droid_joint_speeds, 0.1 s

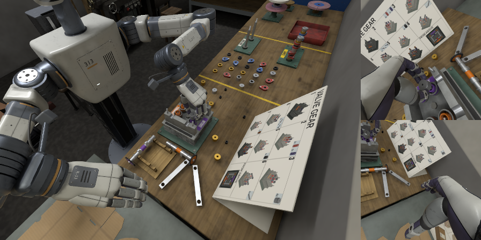R joints 76 53 -38 95 86 -94 -4, 563 -285 252, 0 0 -100, 76 65 0, 96, tips 15 -12 123, 21 106 124, 4 106 125, -13 107 122, -28 104 102. L joints 96 33 -86 114 61 -89 81, 533 65 143, 0 0 -100, -100 0 0, 20, tips 15 -29 125, 24 -64 125, 7 -64 125, -10 -42 57, -22 -41 53. Torso joints 624. Camera 766 -271 657, -40 44 -80, 80 60 -6

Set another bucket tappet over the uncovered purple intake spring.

[-0.01, 0.01, 0.01, 0.00, 0.01, 0.00, -0.01, 0.00, 0.000, 0.000, 0.000, 0.000, 0.000, 0.000, 0.000, 0.000, 0.000, 0.000, 0.000, 0.000, 0.000, 0.000, 0.000, 0.01, -0.02, 0.01, 0.02, 0.01, -0.03, 0.03, 0.94, 0.000, 0.000, 0.000, 0.000, 0.000, 0.000, 0.000, 0.000, 0.000, 0.000, 0.000, 0.000, 0.000, 0.000, 0.000, 0.000]
